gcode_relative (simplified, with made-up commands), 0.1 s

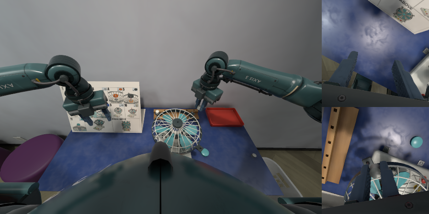R 444 -183 1015, -1 -1 -100, -83 -56 1, 17. L 354 241 1039, -1 1 -100, 32 -95 -1, 57. Base. Head 0 48. Camera 108 0 1388, 67 0 -74, 0 -100 0

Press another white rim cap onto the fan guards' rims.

T1 G91 G1 X1.9 Y5.5 Z-8.2 A-0.1 B-0.2 C2.6 S0.0
